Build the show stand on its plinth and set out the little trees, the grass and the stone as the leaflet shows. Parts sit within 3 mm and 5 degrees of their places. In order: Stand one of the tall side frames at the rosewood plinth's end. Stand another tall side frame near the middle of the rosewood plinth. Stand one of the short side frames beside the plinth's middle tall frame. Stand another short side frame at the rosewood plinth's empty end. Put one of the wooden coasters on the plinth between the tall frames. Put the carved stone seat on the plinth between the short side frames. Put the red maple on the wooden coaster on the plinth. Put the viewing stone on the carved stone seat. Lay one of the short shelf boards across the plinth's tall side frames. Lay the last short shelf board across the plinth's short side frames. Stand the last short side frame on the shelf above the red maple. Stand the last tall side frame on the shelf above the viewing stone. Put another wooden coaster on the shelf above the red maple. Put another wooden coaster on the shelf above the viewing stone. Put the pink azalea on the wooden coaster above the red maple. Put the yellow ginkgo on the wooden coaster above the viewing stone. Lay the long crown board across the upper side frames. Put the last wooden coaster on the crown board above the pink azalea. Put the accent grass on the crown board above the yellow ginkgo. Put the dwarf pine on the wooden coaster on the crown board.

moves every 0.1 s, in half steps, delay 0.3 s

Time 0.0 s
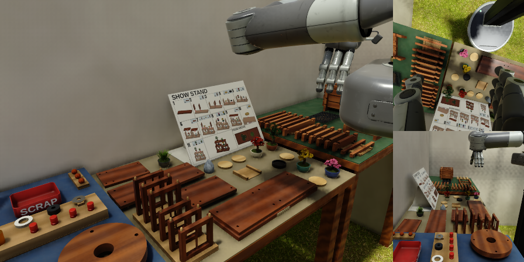C520 R617549488500600500437500422152t500408676i530590678m500590678r470590678e533506442

hold
Ri500503499r500503499
Ri500513494r500513494
Ri500520490r500520490
Ri500528482r500528482
Ri500522485r500522485
Ri500515489r500515489
Ri500507494r500507494
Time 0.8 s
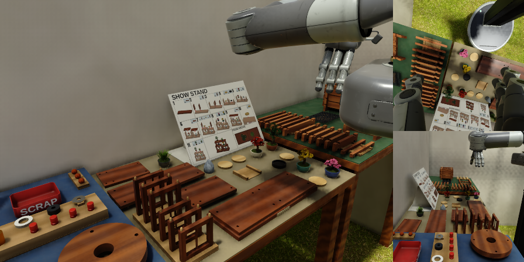C520 R617549488500600500437500422152t500408676i530609669m500590678r470609669e533506442

hold
Rt500501500i500501499m500499500r500501499
R491500495500494500500t500509500m500491500
R477498488500486500500t500512500m500488500
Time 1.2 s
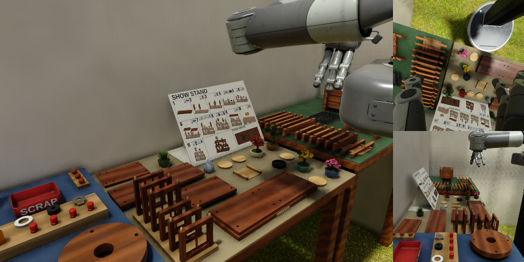C520 R617549488500600500437500422152t500407676i530622660m500590678r470622660e533506442

R455494477500474500500t500511500m500489500
R436492464500464500500t500509499m500490499
R419492454500452500500t500508499m500489499
R406492447500444500500t500507500m500489500
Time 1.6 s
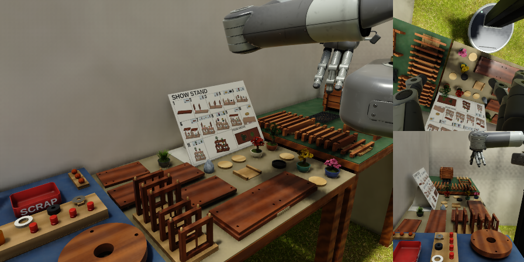C520 R611549485500600500446500416137t500418676i530623659m500578679r470623659e528504438

R398490445498440499500t500507500m500490500
R396490444498438499500t500507500m500495500e438470384
R396490444498438499500t500508500m500496500
R394490444497440501500m500499500
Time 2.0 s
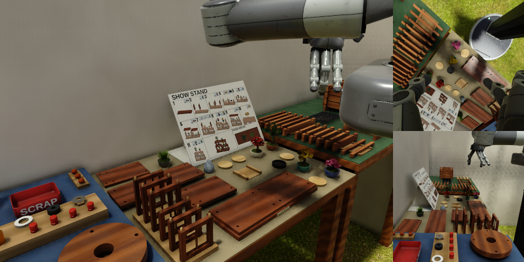C520 R591547474500600501484501401116t500426676i530623659m500566678r470623659e513498417

R394490444497440501500t500503501i500500499m500487501r500500499
R396490444497438501500t500500499i500502498m500499500r500502498e477476374
R396490444497438501500t500503500
R399492443497440501500t500503499
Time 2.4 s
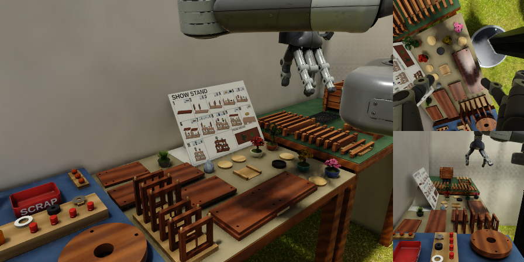C520 R568545462500600501531501405105t500433676i530622659m500561678r470622659e503492389

R396490444497440501500i500505496r500505496
R396490444498438499500
R396490444500438500500i500503497r500503497
R396490444499440502500i500501499r500501499
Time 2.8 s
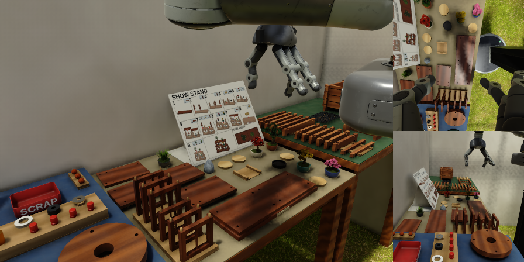C520 R546543449500600500571500430103t500435676i530622659m500561678r470622659e502487361

R397490442497440501500e527478418
R398490445497438501500e527482425
R398490445499440502500
R396490444499440502500
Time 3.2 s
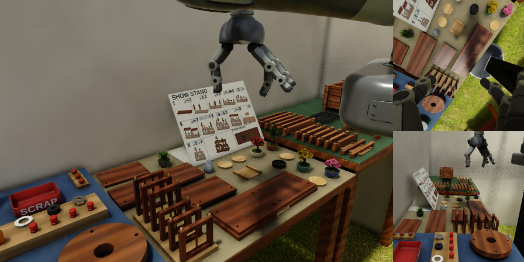C520 R523540436501600500595499470102t500436676i530625657m500561678r470625657e507483339

R396492444499438502500
R398492445499438502500
R402490446499442502500e520482471
R407490450499446502500
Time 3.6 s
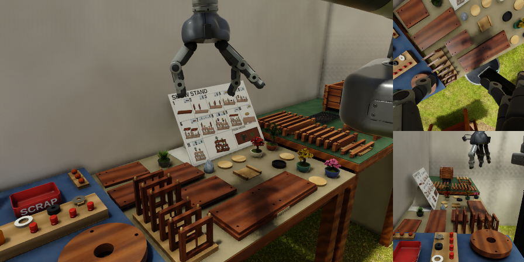C520 R500538424501600500598499518102t500436676i530625657m500561678r470625657e513478326

R427500461499458502500
R452514473499472502500
R475522485499484502500
R493520496
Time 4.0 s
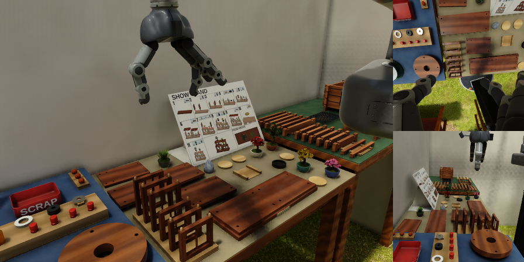C520 R480537413501600500584499555102t500436676i530625657m500561678r470625657e517475322

R499514502
R501508503
hold
hold
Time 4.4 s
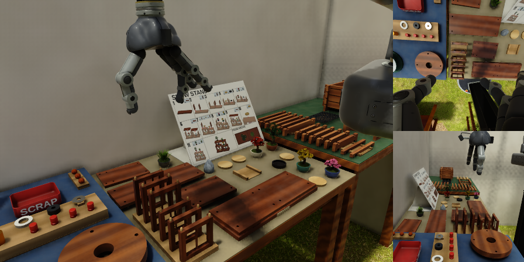C520 R476541411500600500579500561102t500436676i530625657m500561678r470625657e517477321

hold
R500504500
R500512500e498516499
R500522500e500528500
R502532501e500534500
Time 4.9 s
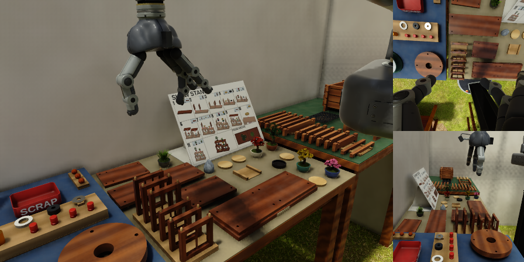C520 R477542411500600500580500561102t500436676i530625657m500561678r470625657e517477321

R502542501e500540500
R500550500e500546500
R500548500e500548500
R500544500e500544500
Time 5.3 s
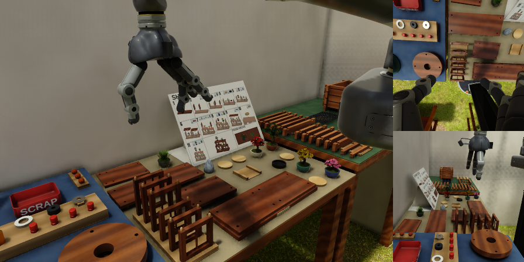C520 R477549411500600500580500561102t500436676i530625657m500561678r470625657e516485321

R502542501e500542500
R502542501e500542500
R500540500e500542500
R500540500e500542500
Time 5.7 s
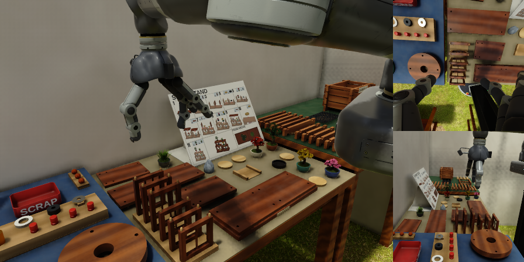C520 R477560411500600500580500561102t500436676i530625657m500561678r470625657e516495321

R500542500e500542500
R500542500e500542500
R500542500e500540500
R500538500e500538500
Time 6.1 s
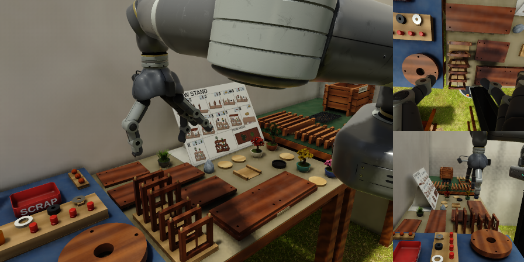C520 R477569411500600500580500561102t500436676i530625657m500561678r470625657e516504321

R500536500e500536500
R500534500e500536500
R500534500e499536502
R501538503e499538502
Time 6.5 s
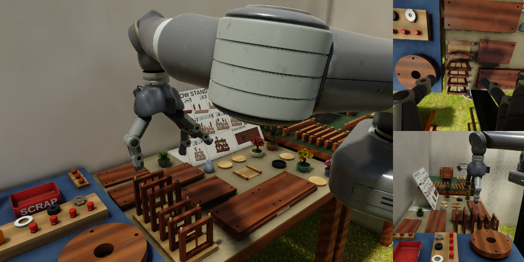C520 R477578411500600500580500561102t500436676i530625657m500561678r470625657e516513321

R501542503e500540500
R500538500e500540500
R501528498e502534501
R500518500e502522501
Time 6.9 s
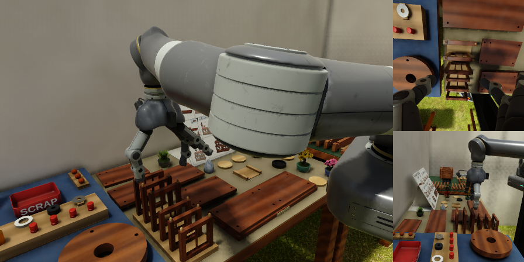C520 R477586411500600500580500561102t500436676i530625657m500561678r470625657e516521321

hold
hold
hold
hold
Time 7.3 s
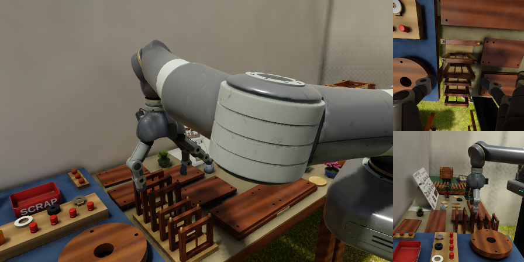C520 R477590411500600500580500561102t500436676i530625657m500561678r470625657e517526321

hold
R503514497
R504528493
R504538495
R501540498
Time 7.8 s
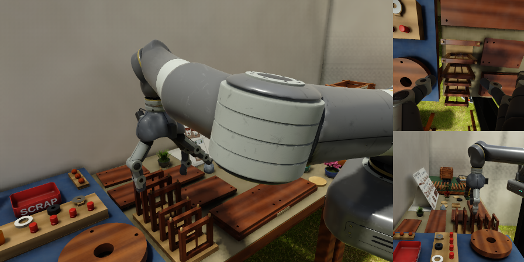C520 R477591411500600500580500561102t500436676i530625657m500561678r470625657e517527321

R500532500
R500520500
R502508501
hold
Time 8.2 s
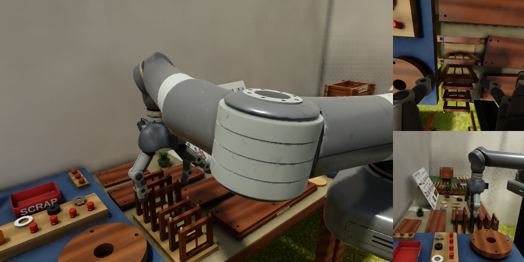C520 R477599410500600500580500561102t500436676i530625657m500561678r470625657e516532320

R500500500
hold
Rt500504500m500496500
Rt500507500m500497500
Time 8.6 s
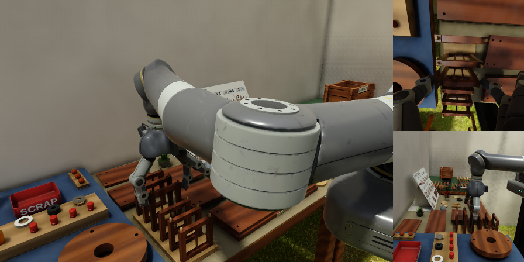C520 R477600410500600500580500561102t500436676i530625657m500561678r470625657e516533320

Ri500497502m500490500r500497502
Rt500501500i500499500m500497500r500499500
Rt500501500m500495500
Rt500498500m500497500
Rt500510500i500499502m500481498r500499502
Rt500520499i500497503m500466495r500497503
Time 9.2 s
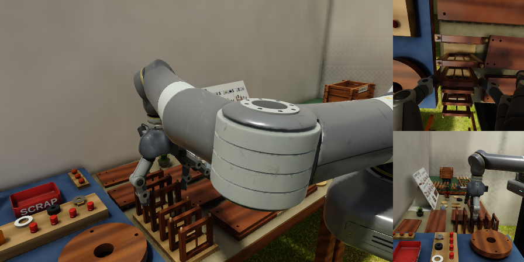C520 R477600410500600500580500561091t500441676i530623658m500555678r470623658e516533320

Rt500526498i500493506m500461492r500493506
R500498500t500523498i500491507m500466494r500491507
R500494500t500523498i500491507m500468494r500491507
R500484500t500520498i500495503m500471495r500495503
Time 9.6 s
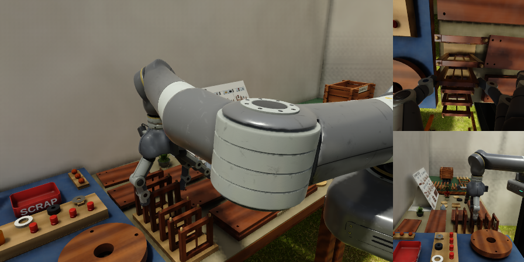C520 R477600410500600500580500561086t500441676i530622659m500551678r470622659e516533320

R500470500500498500500t500518499m500474496r500498502e502480501
R504448501500494500500t500517499i500499500m500476497e503464505
R510428501498490499500t500515499m500478497e510440501
R518404502498482499500r500500499e518416504
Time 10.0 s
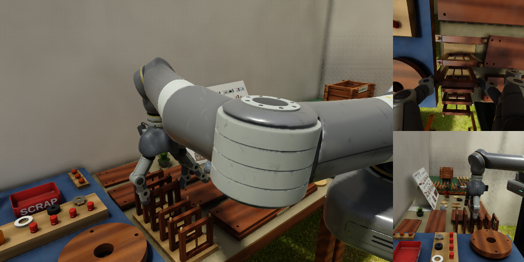C520 R477598410500600500579500561086t500442676i530607671m500551678r470607671e517530320

R527392503500472500500m500479497r500497501
R539408505500458500500t500514499r500496502
R549438504500446500500r500493504
R554466503501440498500r500492504
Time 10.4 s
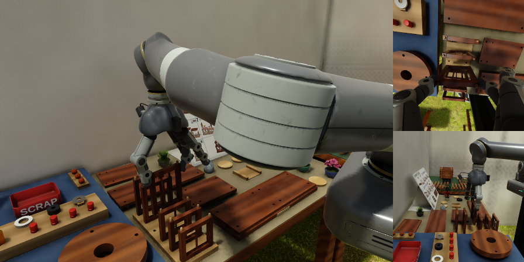C520 R480580411500600500572500569086t500442676i530602674m500551678r470607670e521513320

R556486504501440498500
R556496504499440497500e539440505
R556500504499438497500m500480498r500496502e539444505
R556504504500440500500
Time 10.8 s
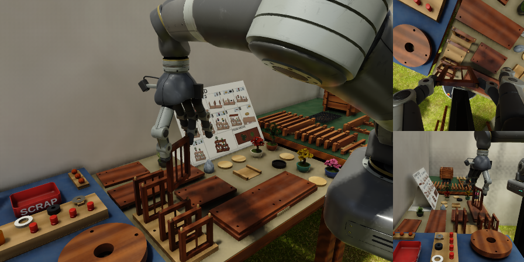C520 R491568411499600500538500592086t500442676i530602674m500551678r470599674e530495320

R556512504500440500500
R558532505501440498500
R556550504501440498500
R552556503503442499500
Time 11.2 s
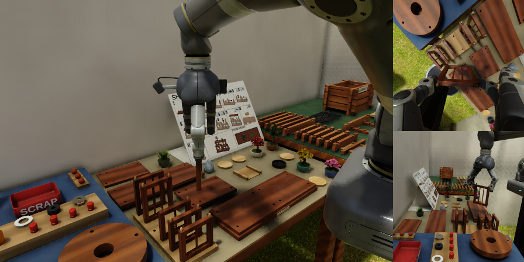C520 R503569412499600499492501600086t500442676i530602674m500552678r470595676e540482322

R547554503502448501500m500478497e515474520
R533554503500466500500t500520499i500507496m500467494r500502499e498490518
R516552503501484498500t500527497m500458490e485504514
R506538500501494498500t500528497i500506496r500501499e483510507
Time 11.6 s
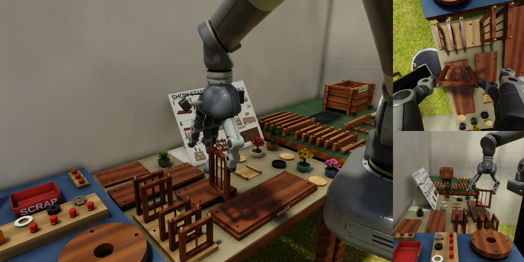C520 R515580413500600500448500586086t500443675i530602674m500552678r470595677e545474327

R503522499
R500512500r500499500
R500506500
R500502500
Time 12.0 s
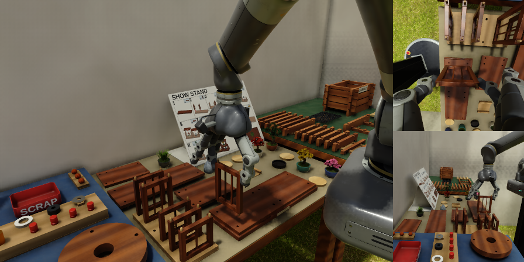C520 R518590413501600499438501579085t500442676i530606672m500551678r470596676e542475330

Rt500526497m500462492
Rt500522498i500504498m500467494
Rt500519498m500471495
Rt500517499m500474496
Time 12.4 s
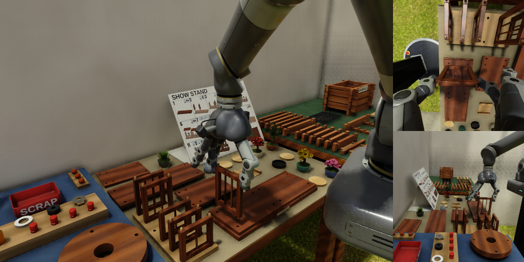C520 R518591413500600499438501579085t500442676i530604673m500551678r470595676e541475330

Rt500516499m500476497
R500504500t500515499i500499501m500478497
R498514499t500514499i500498501m500479497
R494522498500498500500
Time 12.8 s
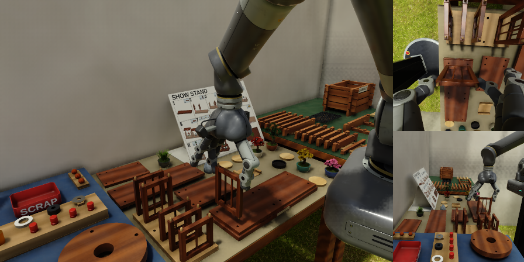C520 R518591413500600500438501579086t500442676i530607671m500551678r470595676e541475330

R496522499i500499500
R499516497i500498501
R501514498i500497502
R500512500i500496502
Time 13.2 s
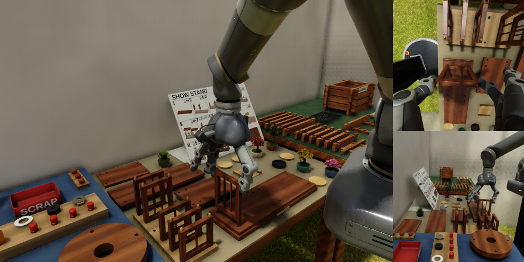C520 R517595413501600499438501578086t500442676i530605672m500552678r470595676e539477330

R501512503
R502510501i500499500
R500506500i500498501
Ri500497501m500479498
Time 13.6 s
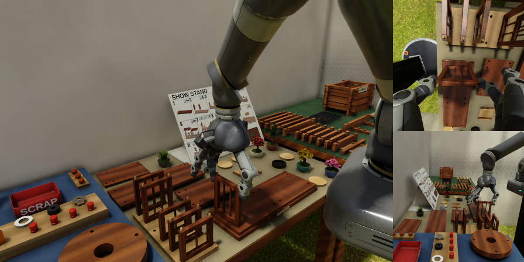C520 R518598413501600499438501578086t500442676i530601674m500551678r470595676e537478331

hold
Rt500520499m500470495r500501500
Rt500519499i500499500m500472496
Rt500506500i500501500m500490500
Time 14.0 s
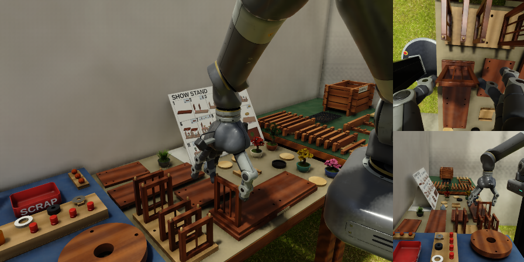C520 R518598413500600500438500578086t500442675i530598675m500551678r470595676e537478331

Rt500499500m500501500r500499500
Rt500498500m500503500
Rt500498500m500503500
hold
R500496500t500499500
R500484500t500499500
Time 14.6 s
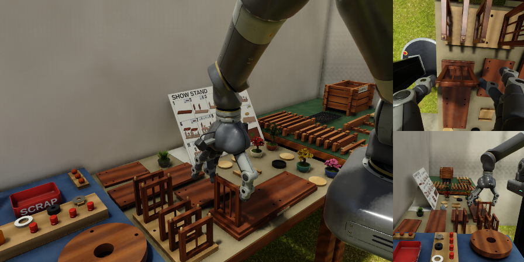C520 R518599413500600500438501578091t500440676i530599675m500554678r470595676e537478331

R500468500
R500444500e531480489
R495430503500494500500t500498500i500506497m500504500r500507497e537474491
R473446504500474500500t500497500i500515491m500507500r500518490e527472509
